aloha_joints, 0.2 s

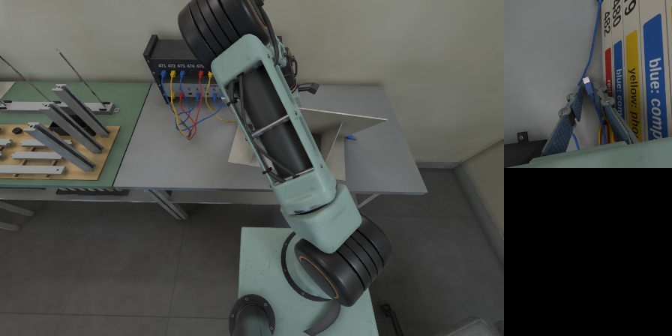R joints -41 53 -44 101 17 38 83, 548 -35 787, 7 -39 -92, -100 -7 -4, 23. Torso joints 288. Base. Camera -14 137 1406, 49 1 -87, 3 -100 0
[-0.711, 0.917, -0.776, 1.760, 0.302, 0.656, 1.440, 0.17, 0.288, 0.000, 0.000, 0.000]

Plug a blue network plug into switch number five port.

[-0.713, 0.915, -0.776, 1.764, 0.302, 0.654, 1.440, 0.00, 0.288, 0.000, 0.000, 0.000]
